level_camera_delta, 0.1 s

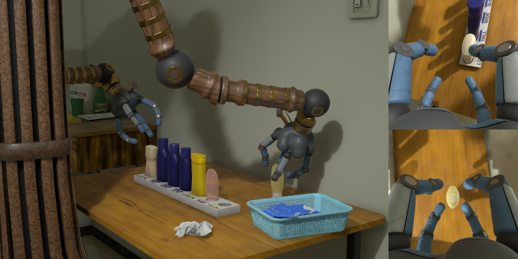R 266 395 1720, -28 80 53, 89 43 -17, 62, tips 0 -41 179, 42 0 179, 0 40 179, -41 0 179. L -185 319 2028, 57 74 -35, -17 -30 -94, 90, tips 0 55 179, 55 0 179, 0 -54 179, -54 0 179. Camera 495, 0 15 99, 100 1 0

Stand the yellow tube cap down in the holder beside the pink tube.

R500527500500500499491t500505500i495500500m500494500r506500500 L500500500500500500501t500500500i501500501m500500500r500500500
